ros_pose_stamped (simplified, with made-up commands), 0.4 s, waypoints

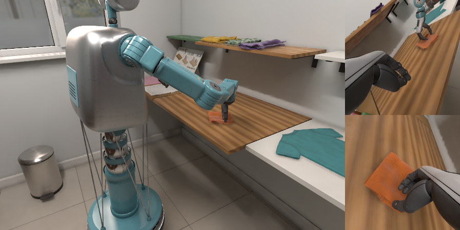R 561 -239 800, -8 -16 -98, 69 70 -17, 30, tips 15 25 125, 21 69 125, 4 70 125. L 431 159 924, 20 -17 -97, -74 62 -26, 0, tips 13 -48 120, 25 -49 124, 3 -50 126. Base. Camera -304 -981 1328, 51 75 -41, 82 -57 -2
right_pose: {position: {x: 0.5608, y: -0.2391, z: 0.7998}, orientation: {x: -0.375, y: -0.923, z: 0.089, w: 0.006}}
right_gripper: {position: 0.0298}
right_thumb: {thumb_x: 0.0149, thumb_y: 0.0246, thumb_z: 0.1245}
right_index: {index_x: 0.0214, index_y: 0.0690, index_z: 0.1250}
right_middle: {middle_x: 0.0041, middle_y: 0.0698, middle_z: 0.1252}
left_pose: {position: {x: 0.4308, y: 0.1589, z: 0.9236}, orientation: {x: -0.417, y: 0.899, z: -0.119, w: 0.055}}
left_gripper: {position: 0.0000}
left_thumb: {thumb_x: 0.0132, thumb_y: -0.0483, thumb_z: 0.1203}
left_index: {index_x: 0.0246, index_y: -0.0485, index_z: 0.1241}
left_middle: {middle_x: 0.0028, middle_y: -0.0504, middle_z: 0.1260}
base: {forward: 0.0000, left: 0.0000, turn_left: 0.000}

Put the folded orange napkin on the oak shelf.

right_pose: {position: {x: 0.5366, y: -0.2385, z: 0.7978}, orientation: {x: -0.441, y: -0.893, z: 0.088, w: 0.014}}
right_gripper: {position: 0.0294}
right_thumb: {thumb_x: 0.0151, thumb_y: 0.0247, thumb_z: 0.1246}
right_index: {index_x: 0.0217, index_y: 0.0694, index_z: 0.1251}
right_middle: {middle_x: 0.0041, middle_y: 0.0688, middle_z: 0.1252}
left_pose: {position: {x: 0.4309, y: 0.1589, z: 0.9236}, orientation: {x: -0.417, y: 0.899, z: -0.119, w: 0.055}}
left_thumb: {thumb_x: 0.0105, thumb_y: -0.0448, thumb_z: 0.1216}
left_index: {index_x: 0.0244, index_y: -0.0483, index_z: 0.1241}
left_middle: {middle_x: 0.0030, middle_y: -0.0502, middle_z: 0.1259}
base: {forward: -0.0001, left: 0.0000, turn_left: 0.000}
